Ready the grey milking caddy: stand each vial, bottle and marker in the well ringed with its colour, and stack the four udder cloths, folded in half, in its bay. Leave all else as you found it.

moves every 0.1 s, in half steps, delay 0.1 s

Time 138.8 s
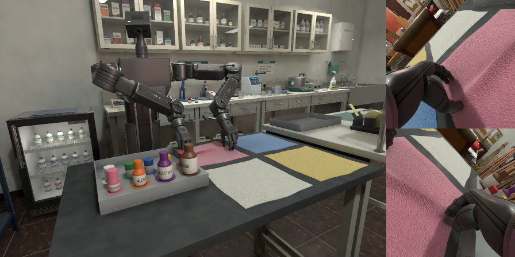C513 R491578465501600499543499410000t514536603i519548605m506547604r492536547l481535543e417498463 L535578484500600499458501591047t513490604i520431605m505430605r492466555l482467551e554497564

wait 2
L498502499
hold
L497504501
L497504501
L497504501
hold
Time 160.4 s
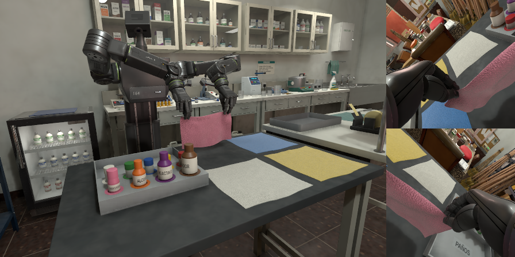C513 R490539465500600499544499410000t515536603i520547605m506547605r492536547l481535543e411469464 L534539485501600499455501589000t513468605i520461605m505460605r492464547l482465543e555484575

hold
hold
hold
hold
hold
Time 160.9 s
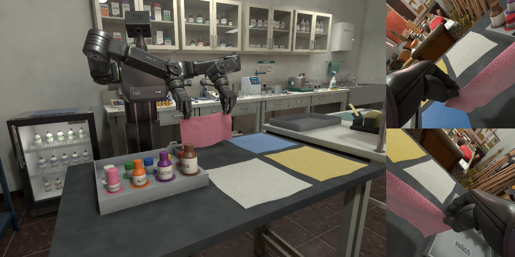C513 R490539465500600499544499410000t515536603i520547605m506547605r492536547l481535543e411469464 L534539485501600499455501589000t513468605i520460605m505460605r492464547l482465543e555484575

hold
hold
hold
hold
hold
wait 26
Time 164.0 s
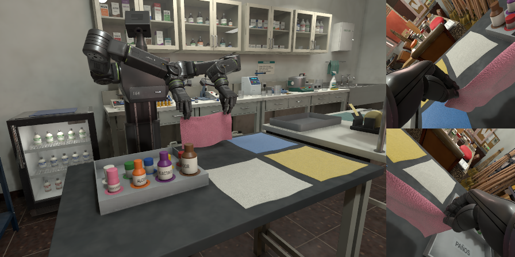C513 R490539465500600499544499410000t515536603i520547605m506547605r492536547l481535543e411469464 L534539485501600499455501589000t513468605i520460605m505460605r492464547l482465543e555484575

hold
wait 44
R493496501 L493494501e499506497
R487492499 L489490500
R479486497 L481484498
R474480495 L474480495
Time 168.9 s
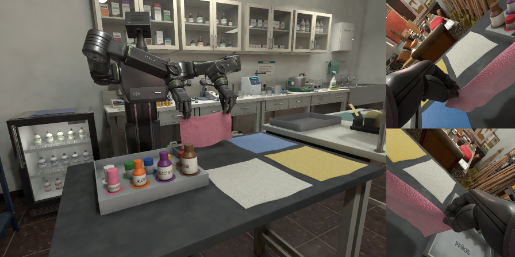C513 R490539465500600499544499410000t515536603i520547605m506547605r492536547l481535543e411469464 L534539485501600499455501589000t513468605i520460605m505460605r492464547l482465543e555484575

R466478492e470474500 L466478494
R459478489e465462504 L458478490
R450480484e453464501 L449480486
R443484481e445476495 L443482481
R435490478e439488490 L435490478
